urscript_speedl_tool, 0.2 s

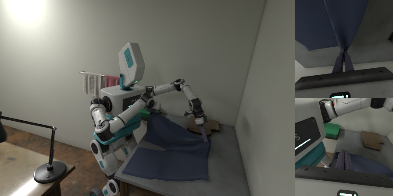R 83 504 1194, 26 60 76, 95 0 -32, 3. L 432 627 1042, 36 92 -17, 33 4 94, 9. Base. Camera 751, 2 32 95, 100 -6 0

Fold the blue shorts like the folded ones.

speedl(in_tool([-0.060, 0.004, -0.146, -0.01, 0.05, 0.00]), a=5) # right
rq_move(244) # right
speedl(in_tool([-0.007, -0.072, -0.009, 0.02, -0.07, -0.01]), a=5) # left
rq_move(247) # left
set_base([0.000, 0.000, 0.00])
